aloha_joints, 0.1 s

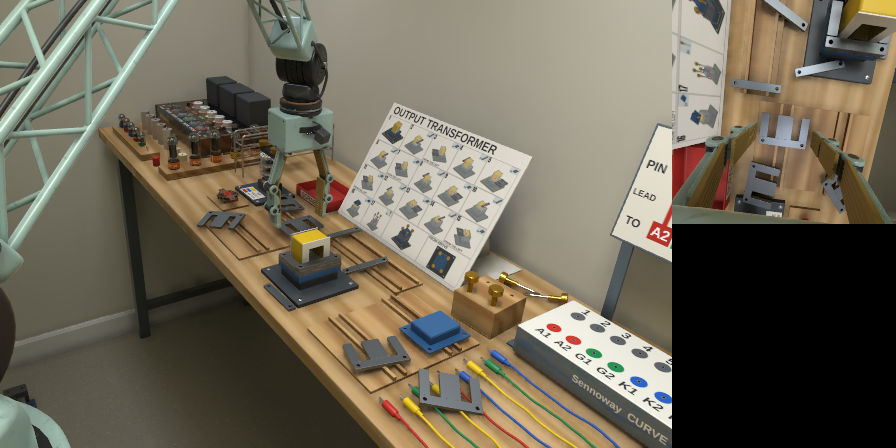R joints -37 52 85 0 44 127, 743 540 49, 0 0 -100, -100 0 0, 106. Torso joints 149. Camera 104 -513 639, 52 73 -45, 83 -56 5
[-0.648, 0.900, 1.478, 0.002, 0.765, 2.222, 0.60, 0.149]

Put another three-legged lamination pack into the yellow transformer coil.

[-0.648, 0.910, 1.482, 0.002, 0.747, 2.222, 0.60, 0.149]
